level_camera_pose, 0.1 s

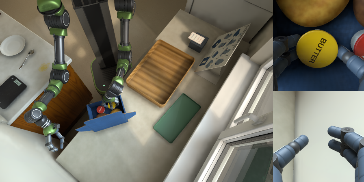R -502 1108 83, 41 24 -88, -40 -82 -41, 30, tips 0 -24 146, 12 22 147, -12 22 146. L -226 1279 396, 3 99 -11, -96 0 -27, 49, tips 0 33 145, 12 -34 146, -12 -33 146. Base. Camera 2120, -3 93 37, 100 3 0
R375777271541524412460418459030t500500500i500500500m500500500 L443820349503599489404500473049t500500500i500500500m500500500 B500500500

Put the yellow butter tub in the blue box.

R375777271541524412460418459029 L444822348503599489404500473034t500494499i500506499m500505499
